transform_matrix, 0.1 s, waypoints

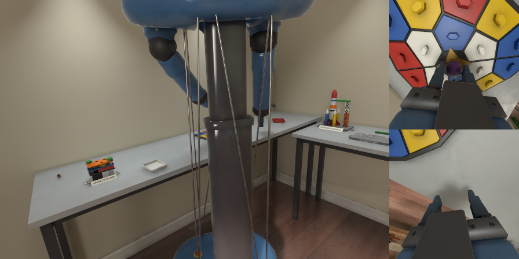R 524 -394 67, 0 0 -100, 96 -27 0, 66. L 561 -127 43, 0 0 -100, -98 -19 0, 43. Base. Camera -838 179 445, 96 -7 -26, -10 -99 -8
right matrix: 0.270 0.963 0.001 0.524 0.963 -0.270 0.000 -0.394 0.000 0.001 -1.000 0.067; gripper: 0.066
left matrix: 0.186 -0.983 0.002 0.561 -0.983 -0.186 -0.002 -0.127 0.002 -0.002 -1.000 0.043; gripper: 0.043
base: 0.000 0.000 0.000

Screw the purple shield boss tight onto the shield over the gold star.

right matrix: 0.262 0.965 -0.003 0.524 0.965 -0.262 -0.006 -0.394 -0.007 -0.001 -1.000 0.066
left matrix: 0.740 -0.673 0.002 0.561 -0.673 -0.740 0.000 -0.127 0.002 -0.002 -1.000 0.042
base: 0.000 0.000 0.001
